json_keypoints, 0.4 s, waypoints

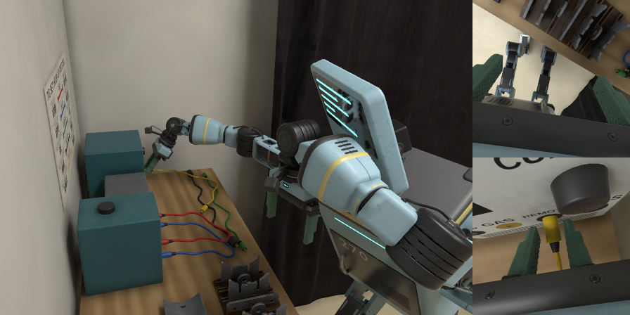R 347 -886 932, 56 -17 -81, -30 -95 0, 30. L 359 -69 1132, 0 0 -100, 0 -100 0, 110. Base. Camera 898 439 1615, -55 -73 -41, -81 58 4
{"right": {"points": [279.4, -865.3, 1029.2, 354.1, -862.4, 932.2, 339.4, -909.6, 932.0]}, "left": {"points": [359.3, -69.1, 1252.2, 359.4, -134.2, 1132.2, 359.2, -4.2, 1132.1]}, "base": [0.0, 0.0, 0.000]}

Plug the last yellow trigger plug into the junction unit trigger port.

{"right": {"points": [241.1, -822.2, 1077.2, 317.7, -790.2, 980.7, 304.9, -873.9, 979.9]}, "left": {"points": [359.2, -69.1, 1252.2, 359.4, -134.2, 1132.3, 359.2, -4.2, 1132.1]}}
